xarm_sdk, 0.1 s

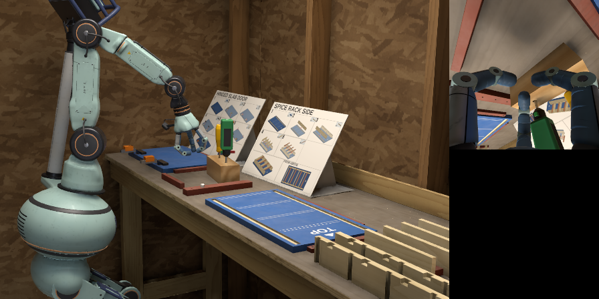R 314 -120 100, 25 -8 -97, 97 9 24, 24, tips 0 -20 133, 17 10 133, -17 10 132. Base. Camera -621 -2127 548, 46 87 -19, 88 -47 0
arm.set_servo_cartesian([314.5, -119.6, 99.7, 165.8, 5.4, 93.7])
arm.set_gripper_position(143)
arm.move_thumb(0.0, -19.9, 132.7)
arm.move_index(17.2, 9.5, 132.8)
arm.move_middle(-17.5, 10.2, 132.3)
base.move(0.0, 0.0, 0.0)

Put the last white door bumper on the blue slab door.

arm.set_servo_cartesian([300.7, -174.1, 100.5, 171.3, 7.1, 101.3])
arm.move_thumb(0.0, -20.1, 132.8)
arm.move_index(16.7, 9.8, 132.1)
arm.move_middle(-17.5, 10.4, 132.2)
base.move(0.0, 0.1, 0.0)
